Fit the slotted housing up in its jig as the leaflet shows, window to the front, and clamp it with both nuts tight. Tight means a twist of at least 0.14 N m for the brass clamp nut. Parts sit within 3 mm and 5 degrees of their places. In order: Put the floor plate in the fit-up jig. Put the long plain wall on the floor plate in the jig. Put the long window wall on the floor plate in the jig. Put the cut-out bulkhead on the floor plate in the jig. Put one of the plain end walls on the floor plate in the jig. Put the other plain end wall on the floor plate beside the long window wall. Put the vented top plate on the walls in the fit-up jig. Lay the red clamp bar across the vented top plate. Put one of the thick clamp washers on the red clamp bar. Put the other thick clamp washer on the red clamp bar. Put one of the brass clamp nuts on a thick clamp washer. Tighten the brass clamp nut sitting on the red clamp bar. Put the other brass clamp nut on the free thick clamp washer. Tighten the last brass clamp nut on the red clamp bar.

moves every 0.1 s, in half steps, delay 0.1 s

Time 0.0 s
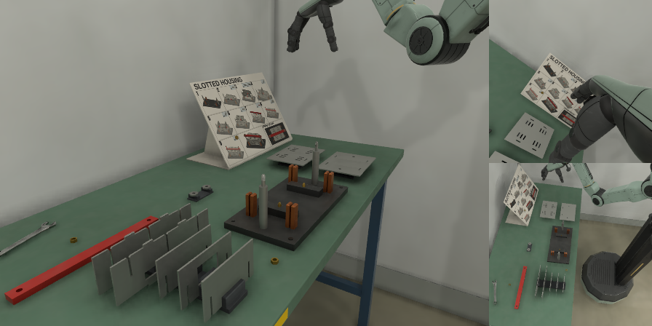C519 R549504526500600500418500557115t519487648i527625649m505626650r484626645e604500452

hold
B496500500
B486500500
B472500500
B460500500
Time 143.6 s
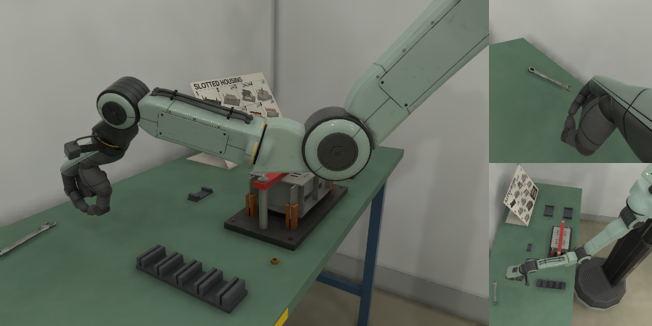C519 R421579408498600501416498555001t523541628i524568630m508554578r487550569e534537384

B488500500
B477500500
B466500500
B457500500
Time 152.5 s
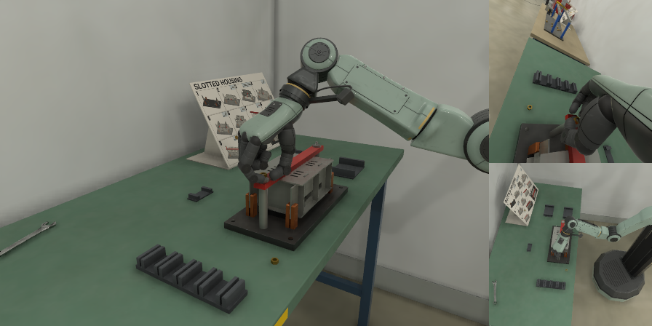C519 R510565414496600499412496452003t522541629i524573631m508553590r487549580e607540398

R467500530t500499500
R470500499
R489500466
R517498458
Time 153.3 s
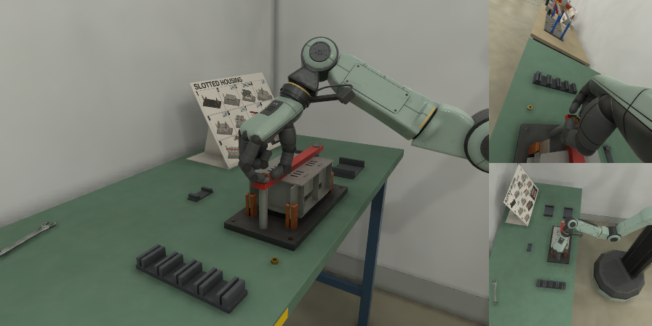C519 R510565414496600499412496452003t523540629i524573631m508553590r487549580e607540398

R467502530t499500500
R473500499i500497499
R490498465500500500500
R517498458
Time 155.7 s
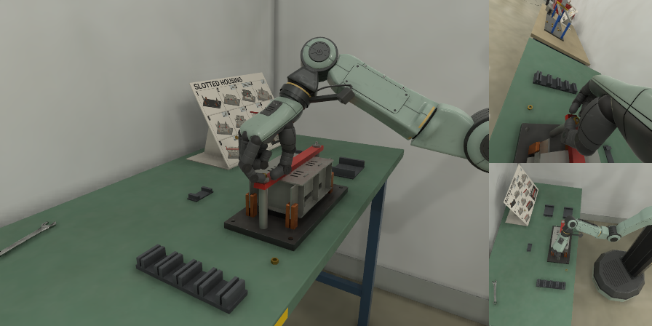C519 R510565414496600499412496452003t523540629i524572631m508553590r487549580e607540398

R466500531t499500500
R473500499
R490498465
R517498458
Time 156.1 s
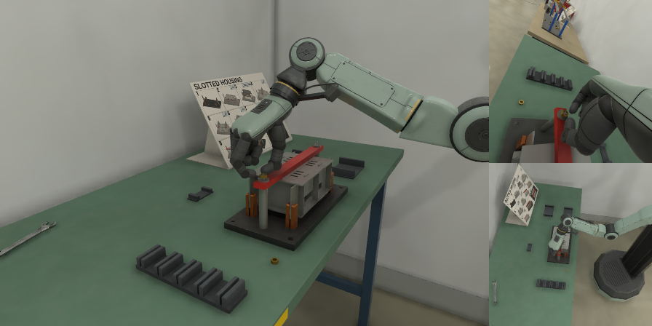C519 R505565417497600498412496452004t521540629i524572631m508553590r487549580e603537399

R535500467
R527502499t505504499
R509502534
R484502541t501500500
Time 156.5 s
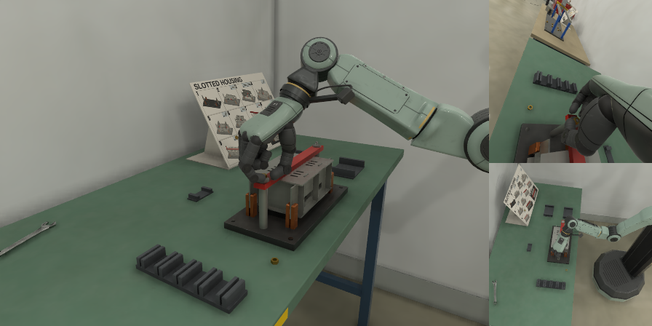C519 R510565415496600498413496451004t523540629i524574631m508553590r487549580e607540398

R468500533
R472500500t499500500
R490498467
R517498458
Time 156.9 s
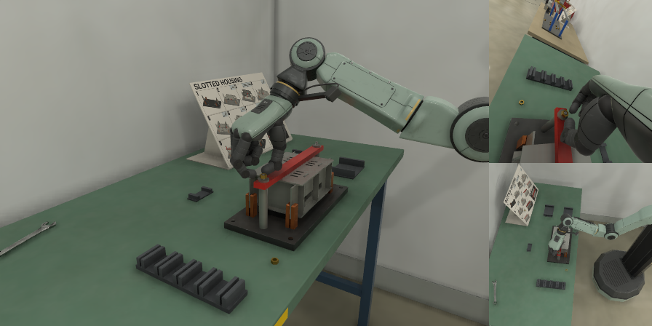C519 R505565417497600498412496452004t522539629i524572631m508553590r487549580e603537399

R535500467
R527502499t505504499
R509502534
R484502541t500501500
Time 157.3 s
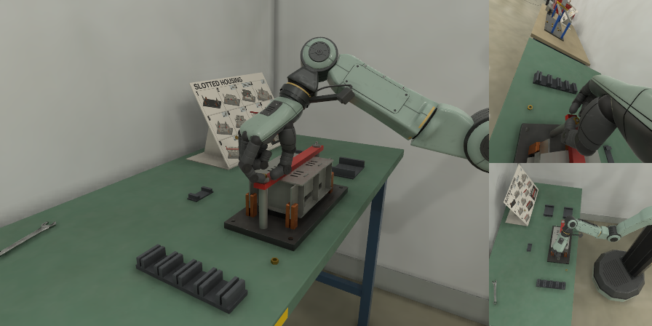C519 R510565414496600499412496452003t523540629i524572631m508553590r487549580e607540398

R469500534t499500500
R483500506
R506498477
R513498476
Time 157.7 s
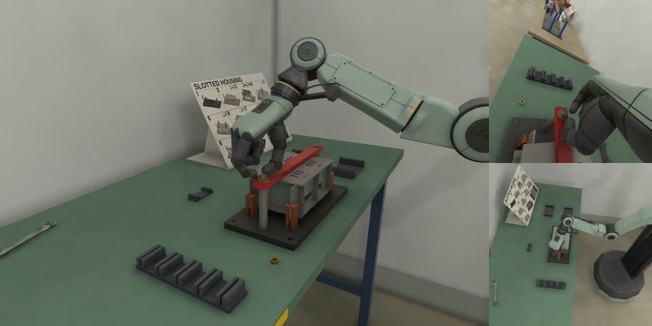C519 R506565418497600498412496452003t522540629i524572631m508553590r487549580e604538399

R504498490
R500502500
hold
hold
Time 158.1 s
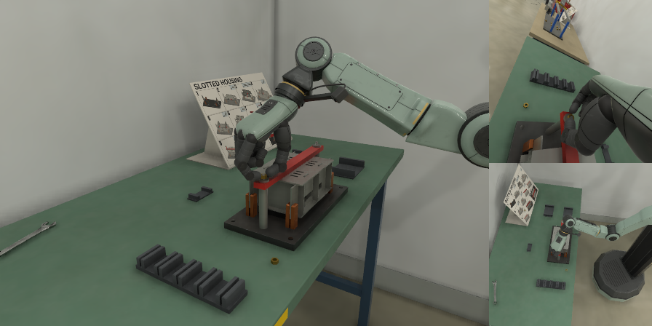C519 R507565416497600498412496452003t522540629i524572631m508553590r487549580e605539398

hold
hold
R500498500
hold
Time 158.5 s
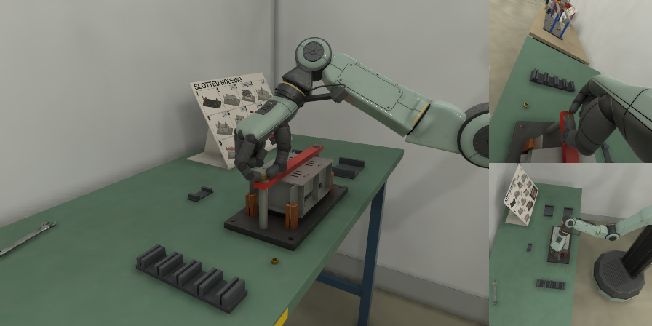C519 R508565415496600498412496452003t522540629i524572631m508553590r487549580e605539398

hold
hold
R489500492
R483500486
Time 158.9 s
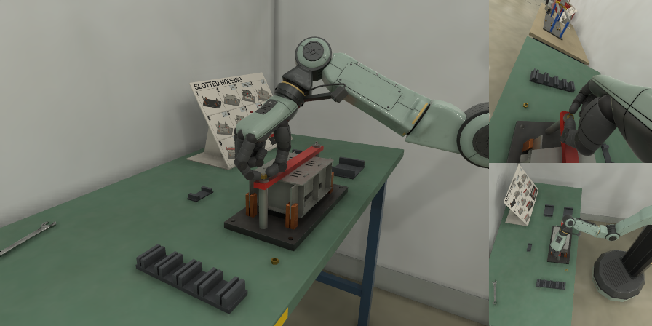C519 R507565415497600498412496452005t522539629i524572631m508553590r487549580e604538398

R503500480
R524502479t501505499
R524500501
R510498533
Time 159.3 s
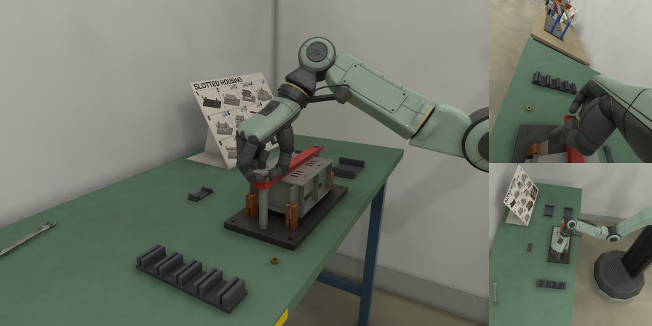C519 R510565413496600499412496452003t522540629i524572631m508553590r487549580e607541397

R486500542
R466502531t500499500
R470502499
R490500465
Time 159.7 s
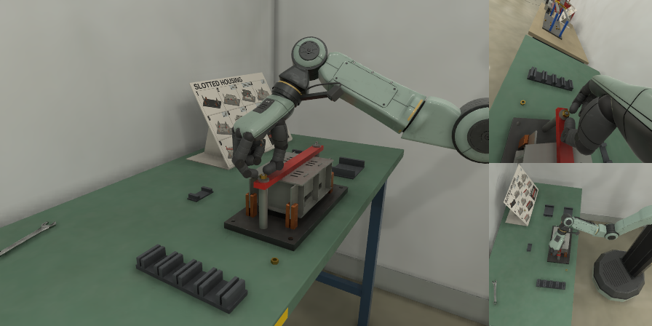C519 R505565418497600498412496452003t522540629i524572631m508553590r487549580e603537400

R518498456
R537500466
R528500500t505505499
R509502534t501502499
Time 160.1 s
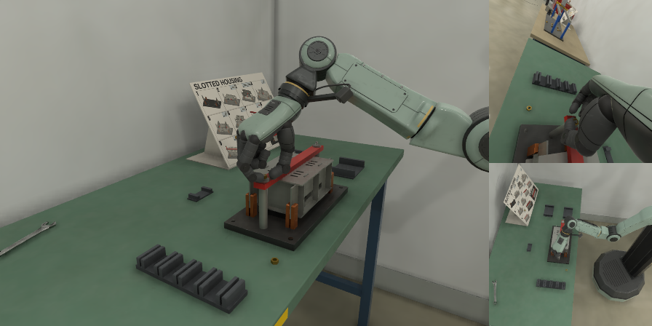C519 R510564413496600499412496452004t522540629i524572631m508553590r487549580e607541397

R482502541
R466502531
R473500499
R490498465
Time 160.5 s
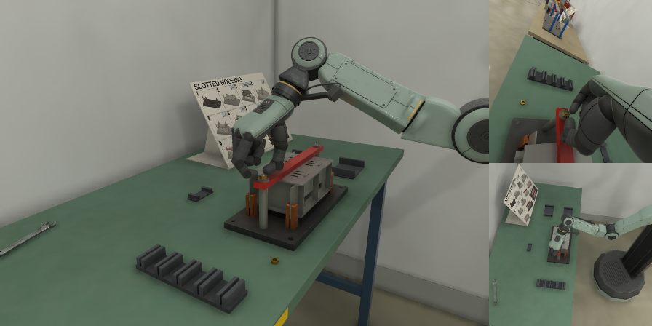C519 R505565418497600498413496452003t522540628i524572631m508553590r487549580e603537400

R517498458
R534500466
R527500499t505504499
R510502533
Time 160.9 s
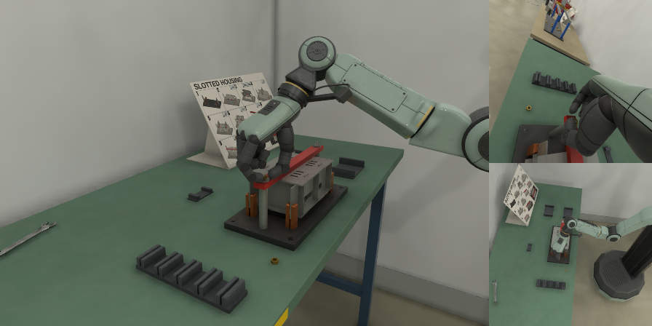C519 R510564413496600499412496452003t522540628i524572631m508553590r487549580e607540397

R484502541t500501500
R466502531t499500500
R473500499
R490498465
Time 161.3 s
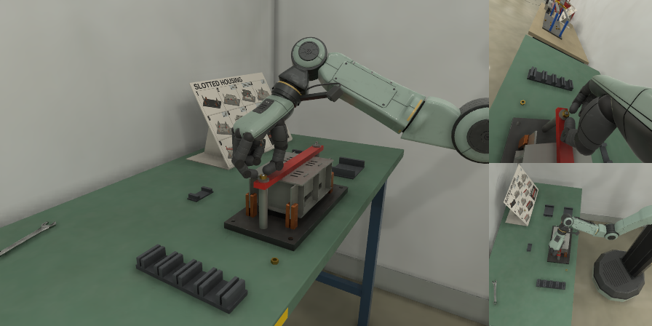C519 R505565418497600498413496452003t522541628i524572631m508553590r487549580e603537400

R517498458
R537500466
R528500497t506504499
R509502534t502502500
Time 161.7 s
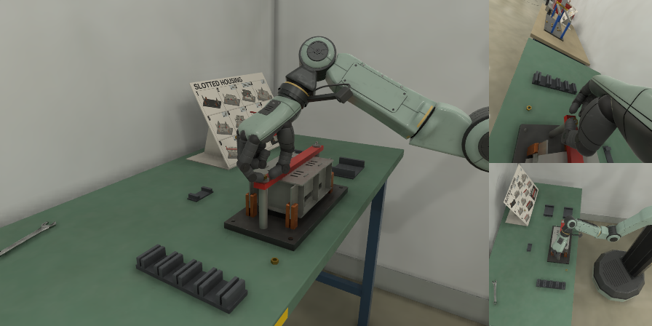C519 R510564413496600499412496452003t522540629i524572631m508553590r487549580e607541397

R483502542
R466502531t499500500
R472500497
R490498465
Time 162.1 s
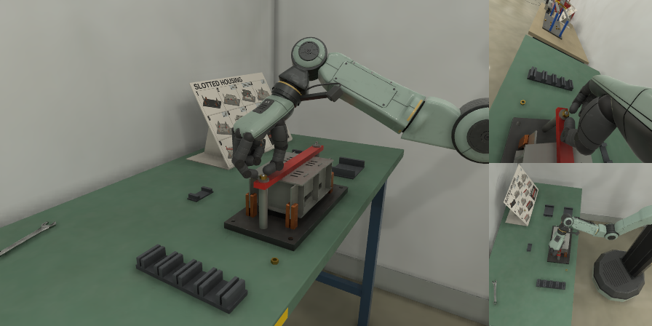C519 R505565418497600498413496452003t522541629i524572631m508553590r487549580e603537400

R517498458
R537500466
R530500499t505505499
R509502534t502502499
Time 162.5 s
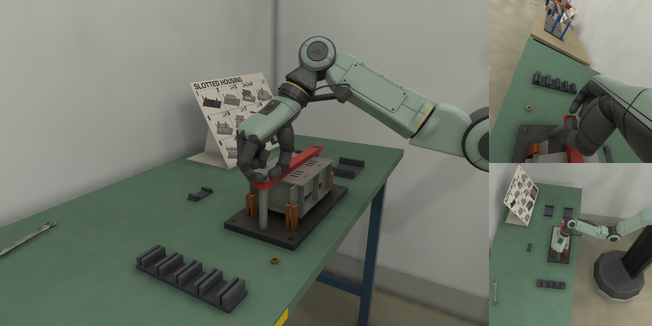C519 R510564413496600499412496452003t522540629i524572631m508553590r487549580e607541397

R482502541
R466500531t500499500
R473500499
R491498466
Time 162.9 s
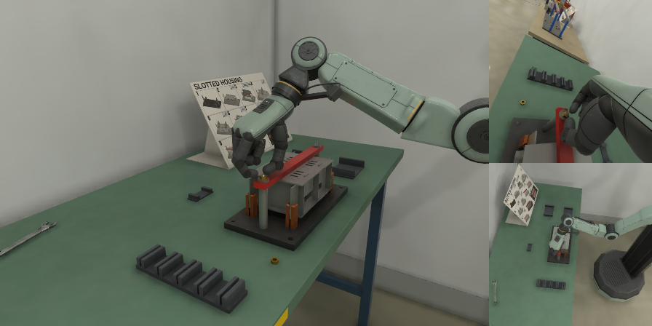C519 R505565418497600498413496452003t523540629i524572631m508553590r487549580e603537400

R517498458
R535500465t504503499
R527502499t504505499
R510502533t501502500
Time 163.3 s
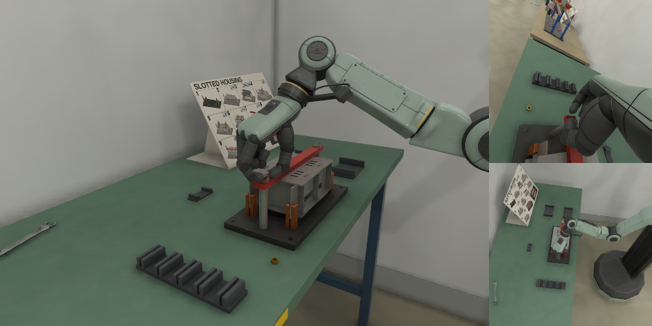C519 R510564414496600499412496452003t523541629i524572631m508553590r487549580e607540397

R484502541
R466500531t499499500
R473500499
R490498465
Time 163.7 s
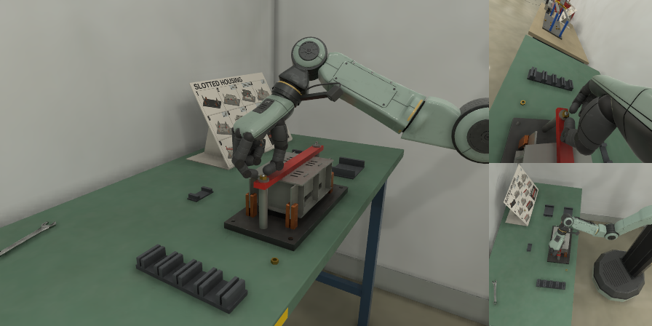C519 R505565418497600498413496452003t522540629i524572631m508553590r487549580e603537400

R517498458
R534500469t503504499
R527504501t504505498
R509502534t501502499
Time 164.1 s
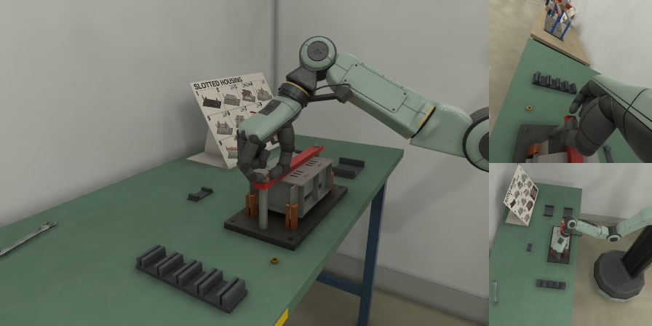C519 R510565413496600499412496452003t523540629i524572631m508553590r487549580e607541397

R483500540
R465500533
R469500511
R489500472
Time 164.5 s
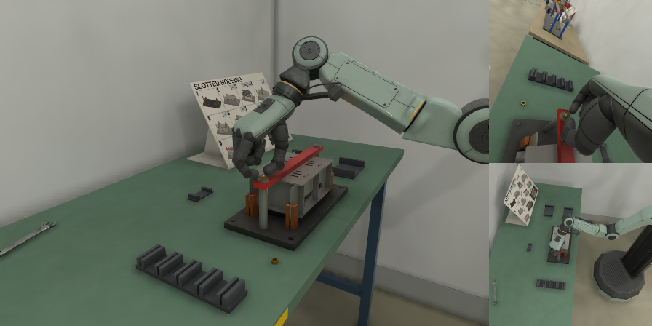C519 R505565418497600498413496452003t523541628i524572631m508553590r487549580e603537400

R517498458
R535498465
R527500499t504505499
R507502533t501502500
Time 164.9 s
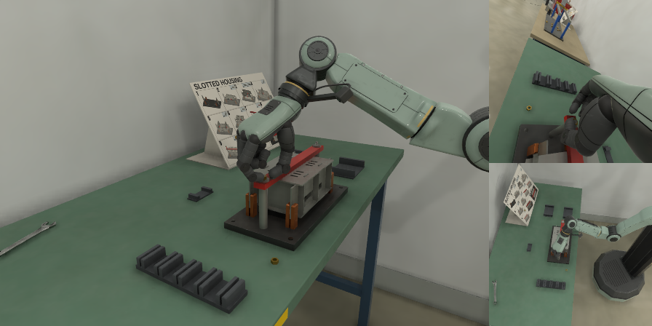C519 R510564413496600499412496452003t522540629i524572631m508553590r487549580e607540397

R483502542
R466502531t499499500
R473500496
R491498463
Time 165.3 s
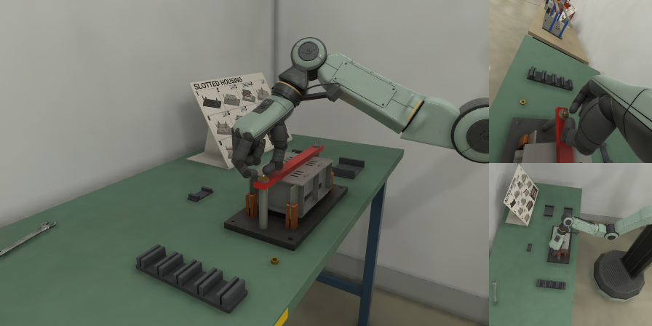C519 R505565418497600498412496452003t522540629i524572631m508553590r487549580e603537400

R518498459
R534500469t504504499
R525502500t504505499
R509500534
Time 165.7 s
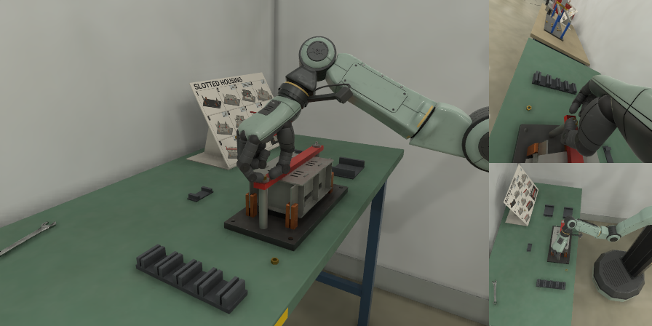C519 R510564413496600499412496452003t522540629i524572631m508553590r487549580e607541397

R484500541t500501500
R469502531t499499500i500498499
R484500501
R504498476t500499500
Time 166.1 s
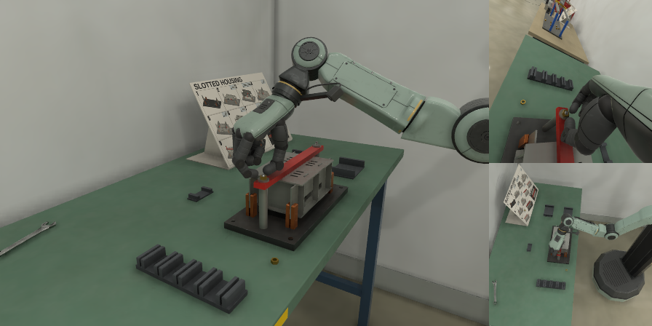C519 R506565418497600498412496452003t522540629i524573631m508553590r487549580e603537400

R511498477
R506498492
hold
hold
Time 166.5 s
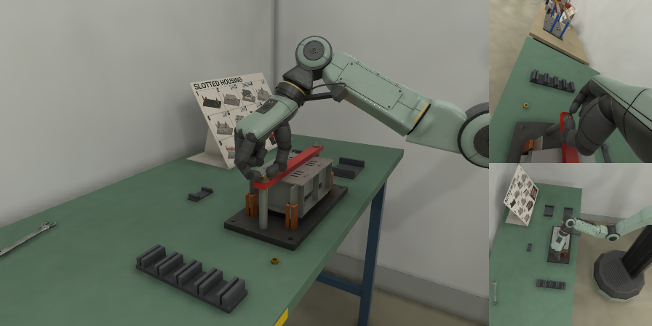C519 R508565415496600498412496452004t522540629i524573631m508553590r487549580e605539398

hold
hold
R490498493
R482500487
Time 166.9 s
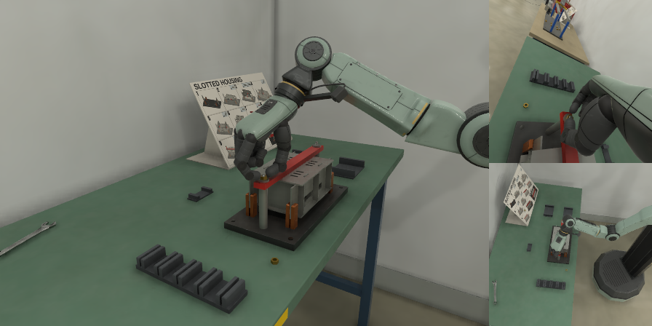C519 R507564415497600498412496452005t522538629i524573631m508553590r487549580e604538398

R503500480
R524502479t500506498
R524504504
R511500534t500501500
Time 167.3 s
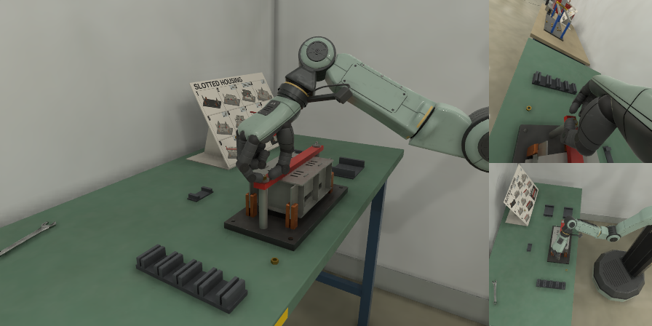C519 R510565414496600499412496452002t522541628i524573631m508553590r487549580e607541397

R486500540
R466500531
R472500497
R489500463
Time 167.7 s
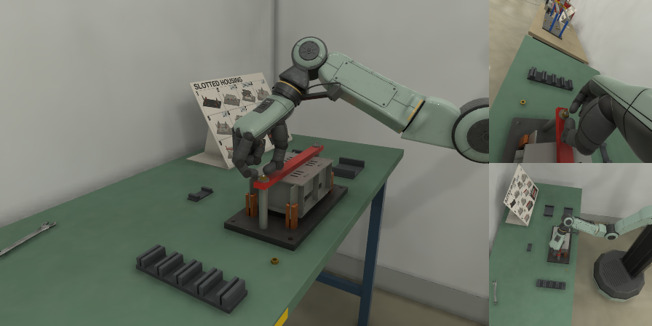C519 R505565418497600498412496452003t522540629i524573631m508553590r487549580e603537400

R517500458
R535498467t503504498
R528500500t504506498
R509502534t501502499
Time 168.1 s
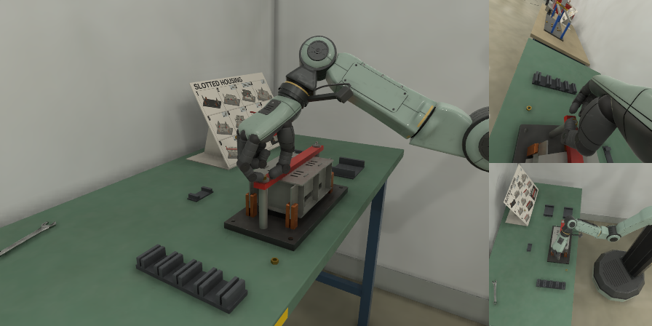C519 R510564413496600499412496452003t522540629i524573631m508553590r487549580e607541397

R482502541
R469502531t500499500
R484500501
R506498477
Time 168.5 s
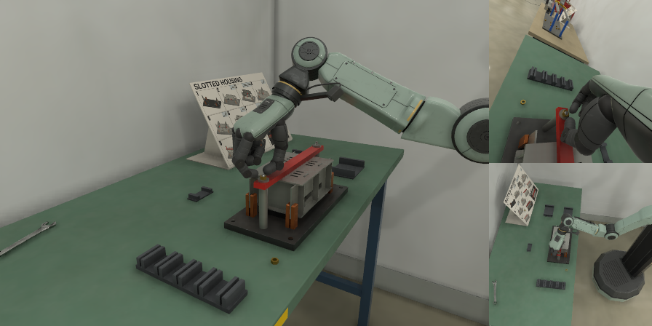C519 R506565417497600498412496452003t522540628i524573631m508553590r487549580e603537400

R511498477
hold
hold
hold
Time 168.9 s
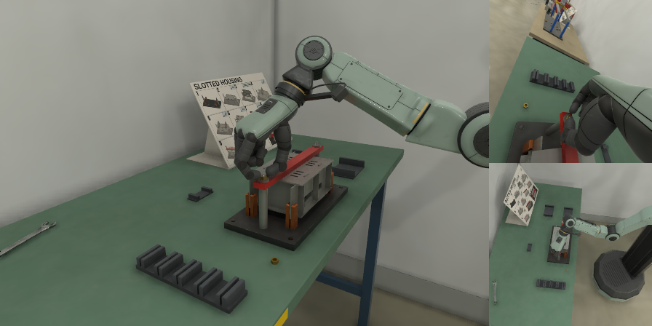C519 R507564415496600498412496452003t522540628i524573631m508553590r487549580e605539398

hold
hold
R501500499500520500500t500498500i500502500
R501500501500538500500
